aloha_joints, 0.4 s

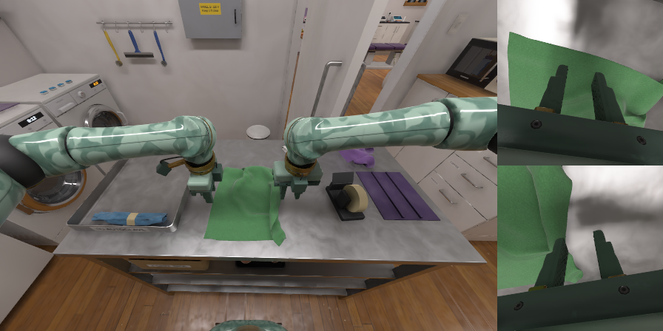R joints 109 32 -109 112 117 -89 105, 445 -120 75, 4 -2 -100, 1 -100 2, 32. L joints 93 33 -90 111 117 -107 22, 448 112 76, 4 0 -100, 100 0 4, 30. Torso joints 300. Base. Head 0 45. Camera 163 0 477, 71 0 -71, 0 -100 0
[1.631, 0.576, -1.571, 1.939, 2.036, -1.873, 0.387, 0.27, 1.905, 0.555, -1.901, 1.959, 2.040, -1.556, 1.828, 0.29, 0.300, 0.000, 0.000, 0.000, 0.000, 0.786]

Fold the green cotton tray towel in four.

[1.638, 0.545, -1.550, 1.831, 2.028, -1.880, 0.312, 0.25, 1.865, 0.566, -1.835, 1.862, 2.035, -1.603, 1.456, 0.27, 0.300, 0.000, 0.000, 0.000, -0.001, 0.786]
